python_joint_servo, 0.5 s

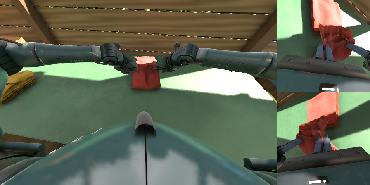R joints 90 42 -98 105 -116 45 -112, 557 -77 98, 54 42 -73, 23 -91 -35, 6. L joints 93 37 -102 106 -120 46 -102, 548 51 95, 54 -40 -74, -19 -91 36, 6. Torso joints 316. Base. Head 3 52. Camera 105 4 437, 62 3 -78, 5 -100 0
right.servo_j([1.572, 0.734, -1.704, 1.838, -2.031, 0.785, -1.958])
right.gripper.move(0.006)
left.servo_j([1.630, 0.653, -1.779, 1.849, -2.088, 0.802, -1.779])
left.gripper.move(0.006)
torso.move(0.316)
base.move(0.000, 0.000, 0.000)
head.move(0.050, 0.901)

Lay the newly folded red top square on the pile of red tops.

right.servo_j([1.570, 0.698, -1.698, 1.747, -1.985, 0.762, -2.027])
right.gripper.move(0.007)
left.servo_j([1.626, 0.623, -1.776, 1.757, -2.041, 0.771, -1.853])
left.gripper.move(0.007)
